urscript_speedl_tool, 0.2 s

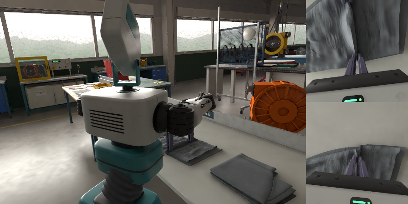R 225 591 1205, 11 99 7, 57 0 -82, 11. L 73 592 1097, -1 100 0, 57 0 -82, 10. Base. Camera 1417, -1 25 97, 100 5 0

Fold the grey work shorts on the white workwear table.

speedl(in_tool([-0.002, 0.000, 0.023, -0.02, 0.01, -0.01]), a=5) # right
rq_move(204) # right
speedl(in_tool([0.001, 0.001, 0.023, -0.06, 0.02, 0.00]), a=5) # left
rq_move(205) # left
set_base([0.000, 0.000, 0.00])
